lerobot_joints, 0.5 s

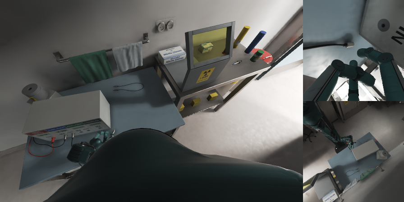R joints -63 4 103 -11 -107 92, 339 213 51, 65 -41 -64, 53 -35 77, 27, tips 0 30 106, 15 9 152, -16 9 152. Torso joints 713. Base. Camera 96 -15 793, 50 -11 -86, -22 -98 0
{"j1.pos": -62.6, "j2.pos": 4.0, "j3.pos": 103.2, "j4.pos": -10.7, "j5.pos": -107.4, "j6.pos": 92.2, "grip.pos": 18, "thumb_x.pos": 0.0, "thumb_y.pos": 29.7, "thumb_z.pos": 106.4, "index_x.pos": 15.3, "index_y.pos": 8.9, "index_z.pos": 152.4, "middle_x.pos": -15.7, "middle_y.pos": 9.0, "middle_z.pos": 152.2, "t1.pos": 713.4, "forward.pos": 0.0, "left.pos": 0.0, "turn_left.pos": 0.0}

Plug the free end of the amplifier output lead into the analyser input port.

{"j1.pos": -62.3, "j2.pos": 4.0, "j3.pos": 102.4, "j4.pos": -10.8, "j5.pos": -106.9, "j6.pos": 92.1, "grip.pos": 23, "thumb_x.pos": 0.0, "thumb_y.pos": 29.5, "thumb_z.pos": 105.8, "index_x.pos": 20.3, "index_y.pos": 11.9, "index_z.pos": 152.4, "middle_x.pos": -20.7, "middle_y.pos": 12.0, "middle_z.pos": 152.2, "t1.pos": 713.5, "forward.pos": 0.0, "left.pos": 0.0, "turn_left.pos": 0.0}
